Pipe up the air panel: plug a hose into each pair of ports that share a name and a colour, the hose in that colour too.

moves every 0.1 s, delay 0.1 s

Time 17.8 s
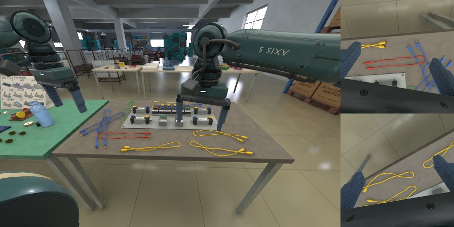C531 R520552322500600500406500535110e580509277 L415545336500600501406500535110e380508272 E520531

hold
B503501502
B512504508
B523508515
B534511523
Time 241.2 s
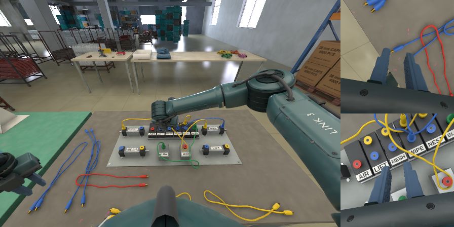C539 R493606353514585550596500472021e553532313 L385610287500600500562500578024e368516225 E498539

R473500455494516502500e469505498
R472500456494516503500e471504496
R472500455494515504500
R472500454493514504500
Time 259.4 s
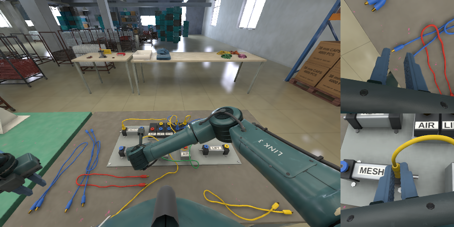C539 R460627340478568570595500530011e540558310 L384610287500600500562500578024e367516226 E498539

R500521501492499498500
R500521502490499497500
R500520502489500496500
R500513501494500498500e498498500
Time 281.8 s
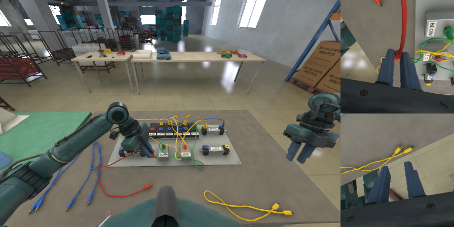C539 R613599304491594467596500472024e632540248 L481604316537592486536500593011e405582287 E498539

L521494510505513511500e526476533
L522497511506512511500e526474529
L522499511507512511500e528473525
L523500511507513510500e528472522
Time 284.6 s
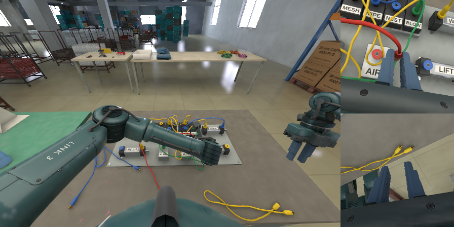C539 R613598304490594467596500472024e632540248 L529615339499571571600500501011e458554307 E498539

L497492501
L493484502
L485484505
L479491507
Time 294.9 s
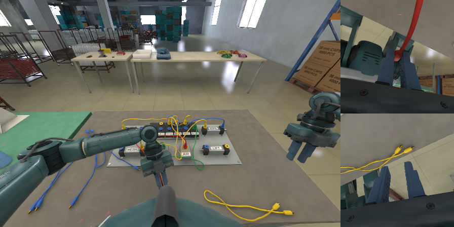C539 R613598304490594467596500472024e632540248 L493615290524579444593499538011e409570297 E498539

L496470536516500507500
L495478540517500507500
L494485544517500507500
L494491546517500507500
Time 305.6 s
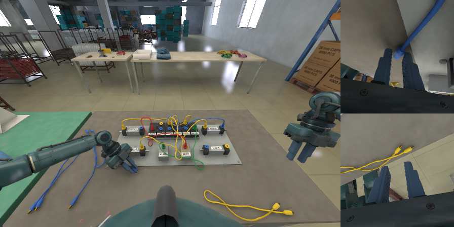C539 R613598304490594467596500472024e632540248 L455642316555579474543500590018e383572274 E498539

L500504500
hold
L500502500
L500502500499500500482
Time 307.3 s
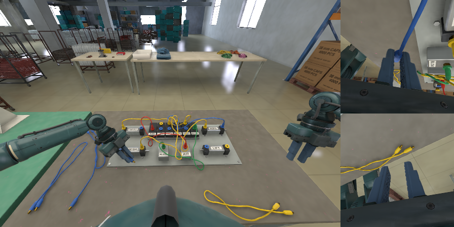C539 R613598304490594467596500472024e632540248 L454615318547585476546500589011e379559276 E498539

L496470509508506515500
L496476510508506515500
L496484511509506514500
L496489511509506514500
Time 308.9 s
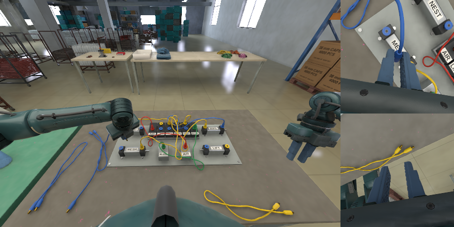C539 R613598304490594467596500472024e632540248 L446603337470589533573500568011e393548293 E498539

L497513507513506511500
L497514507513506511500
L498516505512505510500
L499517503511505509500
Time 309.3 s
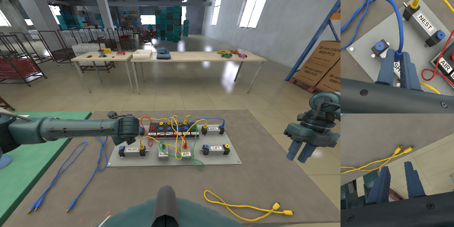C539 R613598304490594467596500472024e632540248 L445609341460575552579500561011e396552295 E498539

L500515502510505507500
L500512501508503505500
L500507500
L500503500501501501500
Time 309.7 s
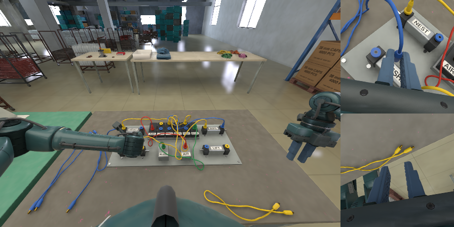C539 R613598304490594467596500472024e632540248 L445615341456564563582500557011e399556296 E498539

hold
hold
L492501499
L485503498
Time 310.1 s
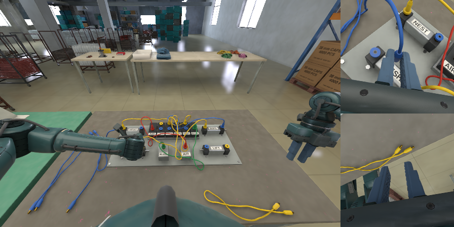C539 R613598304490594467596500472024e632540248 L444615341457563564583500556011e398556295 E498539

L480505498499500499500
L479507498
L482510498
L487511498499500500500
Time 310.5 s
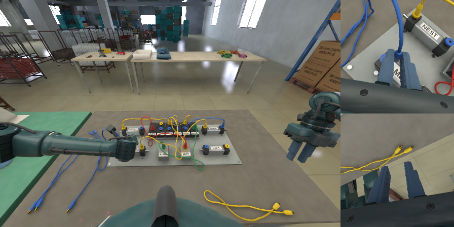C539 R613598304490594467596500472024e632540248 L436618340457564563583500556011e391555290 E498539

L492511499
L496509500
L499507500
L500505500
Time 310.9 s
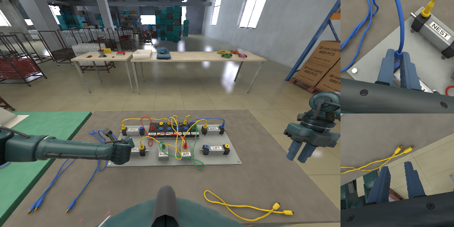C539 R613598304490594467596500472024e632540248 L433622340457565563583500556011e390556289 E498539

L501505500
L500506500
L500509500
L500512500
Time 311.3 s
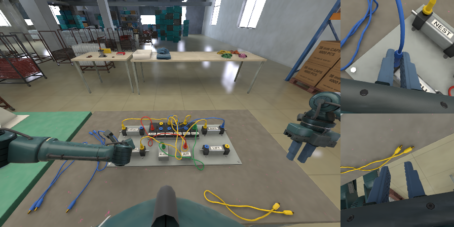C539 R613598305490594467596500472024e632540248 L433624340457564563583500556011e391558290 E498539

L500511500499500499500
hold
hold
L499513500
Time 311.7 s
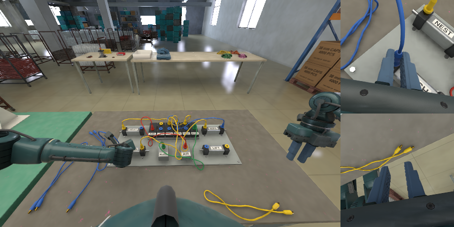C539 R613598305490594468596500472024e632540249 L433625340456563564582500557011e391558290 E498539

L499518500
L499521500
L499521500e503504501
L499521500495501497500
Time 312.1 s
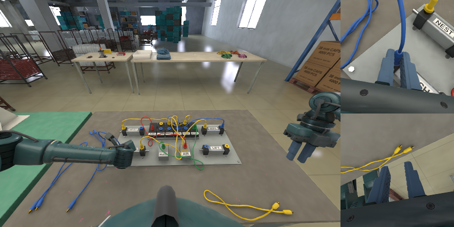C539 R613598305490594468596500472024e632540249 L433627341455562565582499557011e392560291 E498539

L499521500492501495500
L498522501490501494500
L498520501490501494500
L499513500494501497500
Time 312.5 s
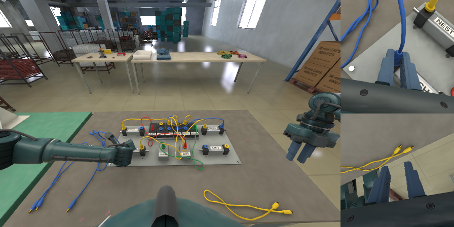C539 R613598305490594468596500472024e632541249 L433627341457566562582500557011e391558291 E498539

L499505500499501500500
L499501500501501501500
L500497500
hold
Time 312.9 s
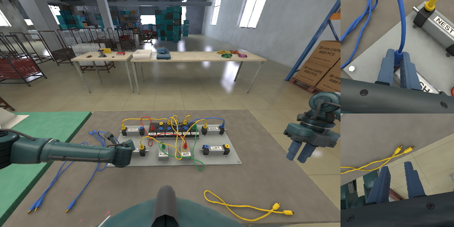C539 R613598304490594467596500472024e632540248 L433627340458565563583500556011e391558289 E498539

hold
hold
L500497500501499501500
hold
hold
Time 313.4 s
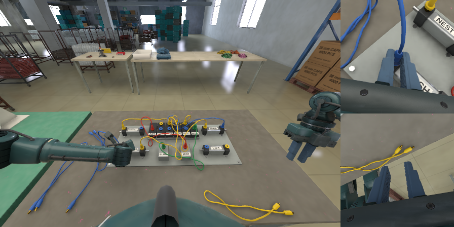C539 R613598304490594467596500472024e632540248 L433627340457565562582500557011e391558289 E498539

L500499500
L500500500501500500513
L499501500
hold
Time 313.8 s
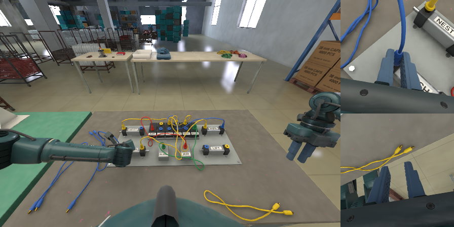C539 R613598304490594467596500472024e632540248 L433627341457565563582499557021e391558289 E498539

L500502499
L501500499
L502497497
L503491495
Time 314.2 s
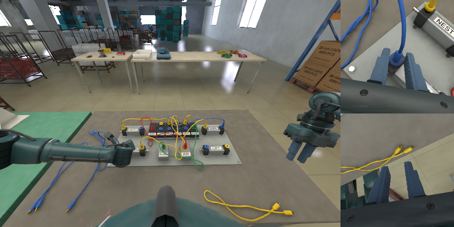C539 R613598304490594467596500472024e632540248 L433626340457565563582500557024e391558289 E498539

L505484493
L506479491499501500497
L503477492495504497497
L498476493491507495500
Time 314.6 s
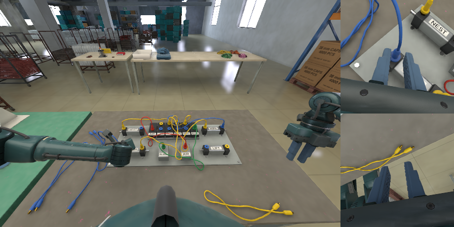C539 R613598304490594467596500472024e632540248 L435618336460568562584500554021e388554288 E498539

L492477490489508494500
L489479485487509493500
L487483480486510493500
L484487475487510494500
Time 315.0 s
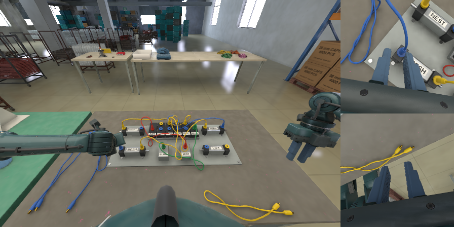C539 R613598304490594467596500472024e632540248 L431609330475581552591501542021e377545276 E498539

L481490472486510494500
L480494470486509494500
L479497468486509495500
L477499466486510496500
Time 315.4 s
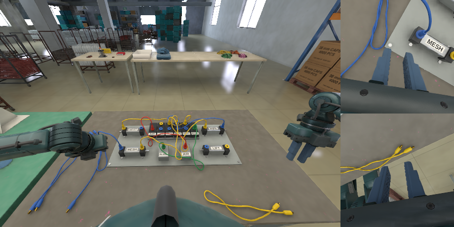C539 R613598304490594467596500472024e632540248 L422605317489592537596500529021e367541256 E498539

L477500466486510497500
L476501465485510497500
L477503466485510497500
L478505467485510498500
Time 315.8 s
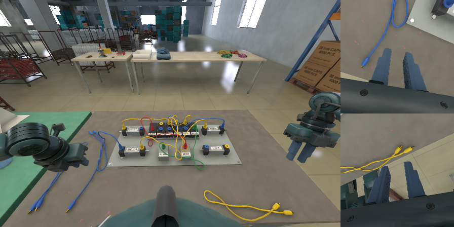C539 R613598304490594467596500472024e632540248 L412606302498598517599499514021e363541237 E498539

L479509469485510499500
L480515472485510500500
L482523474484510500500
L486529478485510500500
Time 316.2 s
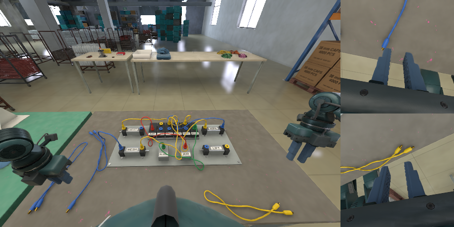C539 R613598304490594467596500472024e632540248 L403612290500600495600500499021e363541231 E498539

L489533484486509501500
L492535489487508502500
L496533493490507501500
L498527497493505501500
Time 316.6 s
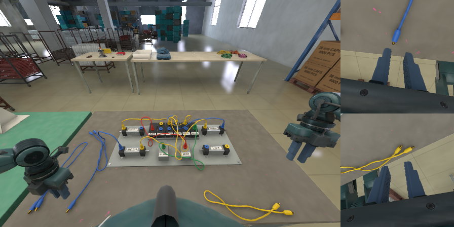C539 R613598304490594467596500472024e632540248 L400627284497597476599500486021e364543240 E498539

L499514499496503501500
hold
L500500500
hold
hold
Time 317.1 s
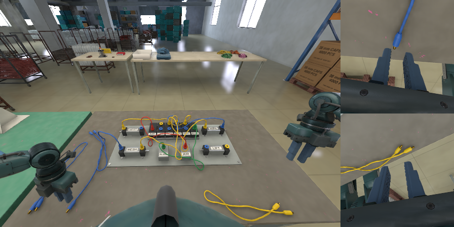C539 R613598304490594467596500472024e632540248 L399631284496596473599500484021e364544244 E498539

L500502500496500501500e501499511
L500504500492501502500e504501522
L500505501488502502500e506503528
L500507499486502502500e508505531
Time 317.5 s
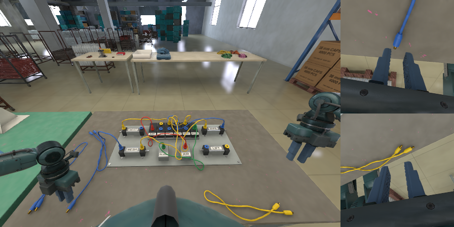C539 R613598304490594467596500472024e632540248 L399632284493592462598500482021e366544251 E498539

L499508499485502503500
L499508499484502503500
L500508499484502503500
L500508499485502503500
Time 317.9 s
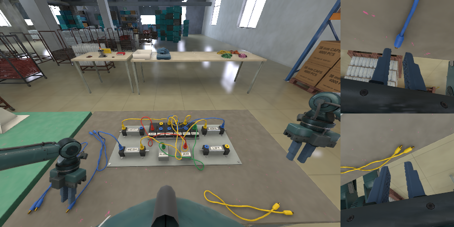C539 R613598304491594467596500472024e632540248 L399636283488581442598500479021e371548265 E498539

L499508499488502503500
L499509499491501502500
L500511499494501501500
L500513499
